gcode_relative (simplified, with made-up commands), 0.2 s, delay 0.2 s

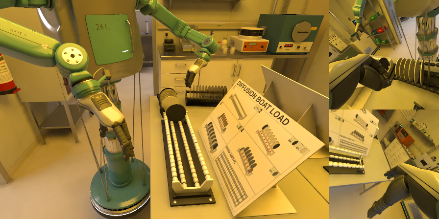R 487 -275 212, 0 0 -100, 100 0 0, 96, tips 15 -12 123, 21 106 124, 4 106 125. L 338 284 173, -18 -6 -98, -18 98 -3, 7, tips 15 -36 124, 21 -58 125, 4 -58 125. Base. Camera 818 -456 517, -57 65 -50, 75 66 1

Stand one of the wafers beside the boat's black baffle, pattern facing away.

T2 G91 G1 X-7.5 Y14.6 Z1.3 A1.2 B-1.6 C-7.4 S6.6
